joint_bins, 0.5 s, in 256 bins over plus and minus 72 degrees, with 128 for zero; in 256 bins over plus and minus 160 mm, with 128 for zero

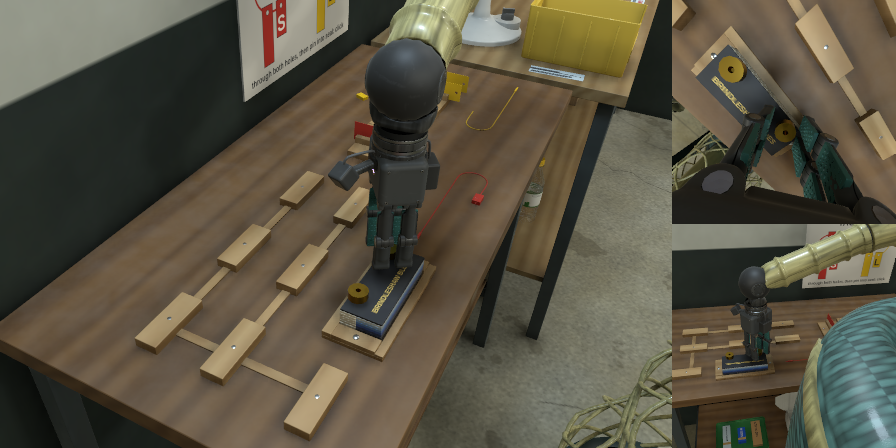R joints 106 13 73 113 -80 -72 -119, 554 153 61, 0 0 -100, 57 -82 0, 36. Torso joints 556. Camera 340 752 580, 35 -71 -61, -89 -46 3

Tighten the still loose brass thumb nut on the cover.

129 128 127 128 129 129 136 20 128
